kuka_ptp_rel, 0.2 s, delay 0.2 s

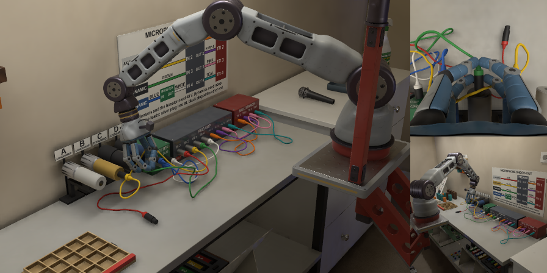R joints -28 63 68 10 68 -67, 728 328 116, -36 -1 -93, 1 100 -1, 0, tips 19 -6 146, 18 8 146, -18 16 146, -18 -16 147. Torso joints 549. Base. Camera -308 1359 866, 56 -72 -41, -79 -62 0

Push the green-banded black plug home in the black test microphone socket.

GRIP(24.4)
SET_thumb({thumb_x 0.0, thumb_y -1.2, thumb_z 0.0})
SET_index({index_x 0.0, index_y 1.7, index_z 0.0})
SET_ring({ring_x 0.0, ring_y -1.5, ring_z 0.1})
